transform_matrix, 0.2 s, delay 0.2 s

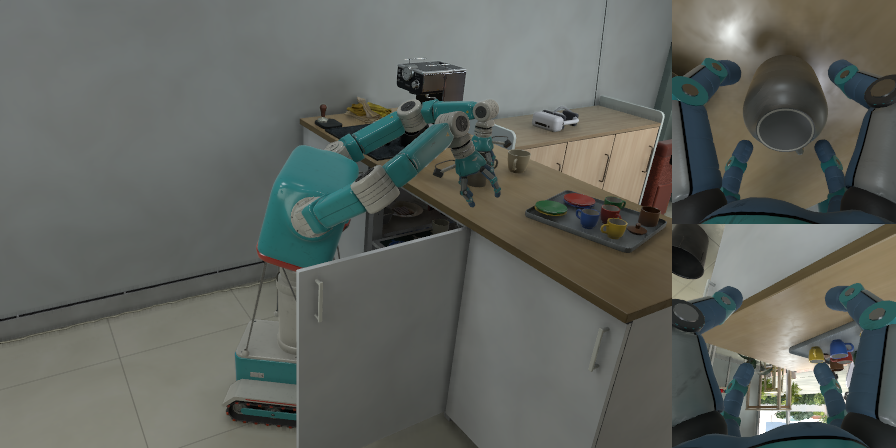R 559 -274 1008, 49 0 -87, 62 71 35, 84, tips 0 -49 123, 49 0 123, 0 49 123, -49 0 123. L 604 212 904, 1 0 -100, 53 -85 0, 88, tips 0 51 123, 50 0 123, 0 -51 123, -50 0 123. Base. Camera 325 -1811 1618, -10 90 -43, 99 12 3
right matrix: -0.615 0.618 0.490 0.559 0.709 0.705 0.000 -0.274 -0.346 0.348 -0.872 1.008; gripper: 0.084; thumb: 0.000 -0.049 0.123; index: 0.049 0.000 0.123; middle: 0.000 0.049 0.123; ring: -0.049 0.000 0.123
left matrix: 0.848 0.531 0.007 0.604 0.531 -0.848 0.000 0.212 0.006 0.003 -1.000 0.904; gripper: 0.088; thumb: 0.000 0.051 0.123; index: 0.050 0.000 0.123; middle: 0.000 -0.051 0.123; ring: -0.050 0.000 0.123
base: 0.000 0.000 0.000

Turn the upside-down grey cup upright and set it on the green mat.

right gripper: 0.085
left matrix: 0.848 0.530 -0.009 0.603 0.530 -0.848 0.000 0.213 -0.008 -0.005 -1.000 0.900; gripper: 0.089; middle: 0.000 -0.050 0.123; ring: -0.051 0.000 0.123
